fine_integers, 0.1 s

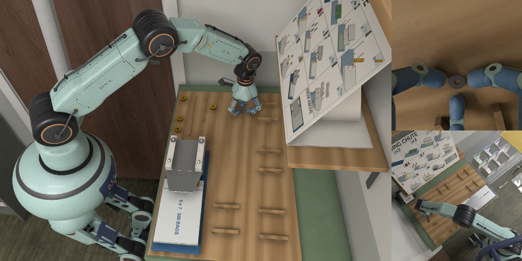R 516 310 13, 0 0 -100, 76 65 0, 28, tips 0 -22 133, 19 11 132, -19 11 132. Base. Camera 482 -574 932, -12 64 -76, 99 11 -6
51569,30993,1322,-13142,-28504,6,2753,0,-2183,13251,1869,1070,13243,-1885,1120,13234,0,0,0

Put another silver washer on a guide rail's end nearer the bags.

51570,30993,722,-13146,-28505,1,2755,0,-2194,13252,1829,1039,13233,-1892,1131,13227,3,-4,-1
